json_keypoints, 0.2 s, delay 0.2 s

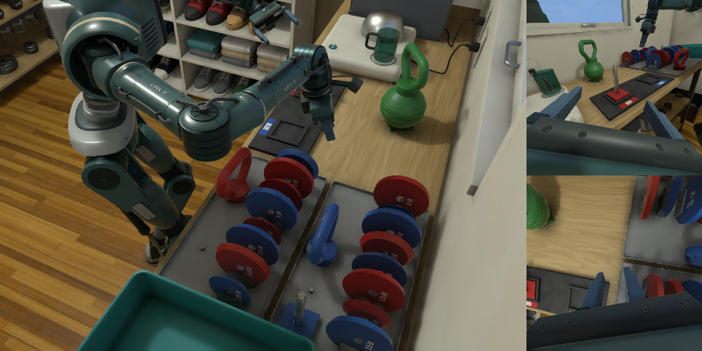R 527 -301 1017, 31 -2 -95, -23 -97 -5, 34. L 533 269 973, 34 -94 -9, -89 -29 -35, 110. Base. Camera 214 -1071 1712, 13 68 -72, 98 -19 0
{"right": {"points": [489.5, -298.2, 1130.9, 533.0, -274.6, 1018.4, 520.6, -326.9, 1015.4]}, "left": {"points": [492.6, 380.9, 984.5, 475.2, 249.9, 950.5, 591.2, 287.2, 995.9]}, "base": [0.0, 0.0, 0.000]}

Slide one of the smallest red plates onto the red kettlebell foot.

{"right": {"points": [462.4, -391.8, 1125.7, 512.1, -374.9, 1014.4, 494.8, -425.8, 1012.0]}, "left": {"points": [492.8, 381.0, 984.5, 475.5, 250.0, 950.5, 591.4, 287.3, 995.9]}}
